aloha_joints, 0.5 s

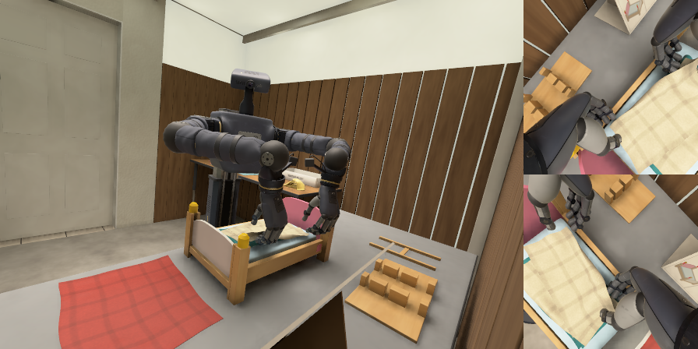R joints 83 30 -85 63 95 -90 10, 572 -192 138, -65 -12 -75, 66 40 -64, 28, tips 15 25 124, 21 68 125, 4 68 126, -13 69 121, -28 71 109. L joints 89 13 -95 66 94 -75 49, 572 -8 134, -56 -10 -82, -83 15 54, 28, tips 15 -25 124, 21 -68 126, 4 -69 125, -12 -69 122, -28 -71 109. Torso joints 668. Base. Camera 1087 -548 390, -83 54 -16, 53 84 13
[1.545, 0.220, -1.657, 1.155, 1.647, -1.311, 0.857, 0.29, 0.015, -0.025, 0.124, 0.021, -0.068, 0.126, 0.004, -0.069, 0.125, -0.012, -0.069, 0.122, -0.028, -0.071, 0.109, 1.457, 0.528, -1.485, 1.099, 1.660, -1.579, 0.171, 0.30, 0.015, 0.025, 0.124, 0.021, 0.068, 0.125, 0.004, 0.068, 0.126, -0.013, 0.069, 0.121, -0.028, 0.071, 0.109, 0.668, 0.000, 0.000, 0.000]

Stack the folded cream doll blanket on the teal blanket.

[1.609, 0.269, -1.670, 1.327, 1.551, -1.265, 0.966, 0.30, 0.014, -0.025, 0.125, 0.021, -0.069, 0.126, 0.004, -0.069, 0.125, -0.013, -0.069, 0.122, -0.028, -0.071, 0.109, 1.505, 0.633, -1.476, 1.298, 1.623, -1.475, 0.247, 0.30, 0.015, 0.025, 0.124, 0.021, 0.068, 0.125, 0.004, 0.068, 0.126, -0.013, 0.069, 0.121, -0.028, 0.070, 0.109, 0.669, 0.000, 0.000, 0.000]
